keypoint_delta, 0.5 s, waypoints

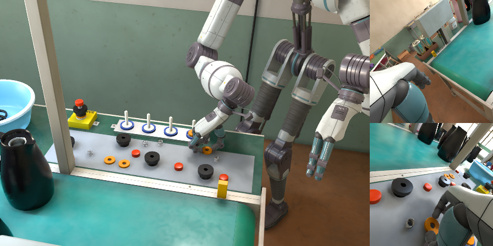R 106 984 1163, 1 100 -1, -96 1 -28, 18, tips 24 31 133, 26 84 135, 8 54 88. L 394 741 860, 0 100 0, 51 0 86, 119, tips 21 14 152, 30 -130 154, 6 -130 154. Base. Camera 992, 2 59 80, 100 -3 0

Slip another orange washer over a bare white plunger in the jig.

R455437534497500499505500502t500502499i501496499m500500497 L500500500m500500500 B500500500
